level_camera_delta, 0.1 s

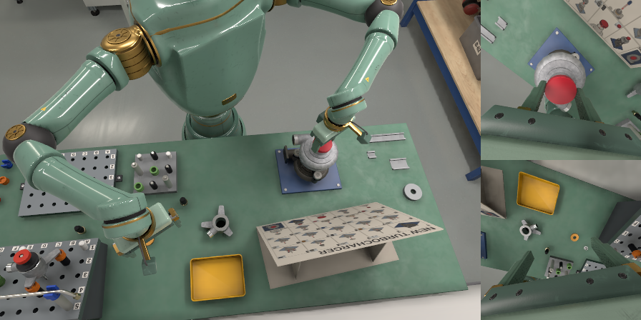R -191 729 136, 0 100 0, -82 0 -58, 110. L 256 809 429, -1 100 1, -81 0 -59, 55. Base. Camera 1014, 1 91 42, 100 -1 0

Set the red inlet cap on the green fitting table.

R500500500 L500480500500500500488 B500500500
